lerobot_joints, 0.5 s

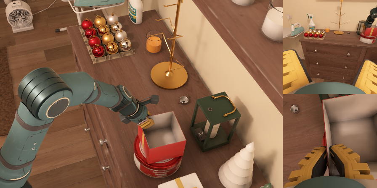R joints 64 3 -3 120 106 -21 91, 200 -668 1022, -2 -55 -83, -100 5 -1, 0. L joints 3 23 -2 117 76 68 32, 510 52 1148, 15 -98 -12, -98 -13 -14, 87. Torso joints 106. Camera -456 -356 2030, 59 -25 -77, -36 -93 3
{"right_j1.pos": 63.5, "right_j2.pos": 3.1, "right_j3.pos": -2.9, "right_j4.pos": 120.2, "right_j5.pos": 105.6, "right_j6.pos": -20.6, "right_j7.pos": 90.8, "right_grip.pos": 0, "left_j1.pos": 3.0, "left_j2.pos": 23.2, "left_j3.pos": -2.5, "left_j4.pos": 116.9, "left_j5.pos": 76.1, "left_j6.pos": 68.1, "left_j7.pos": 32.3, "left_grip.pos": 100, "t1.pos": 106.3}

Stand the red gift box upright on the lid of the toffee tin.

{"right_j1.pos": 63.6, "right_j2.pos": 3.4, "right_j3.pos": -3.1, "right_j4.pos": 120.6, "right_j5.pos": 104.0, "right_j6.pos": -19.5, "right_j7.pos": 92.8, "right_grip.pos": 18, "left_j1.pos": 3.0, "left_j2.pos": 23.2, "left_j3.pos": -2.5, "left_j4.pos": 116.9, "left_j5.pos": 76.1, "left_j6.pos": 68.1, "left_j7.pos": 32.3, "left_grip.pos": 100, "t1.pos": 106.3}
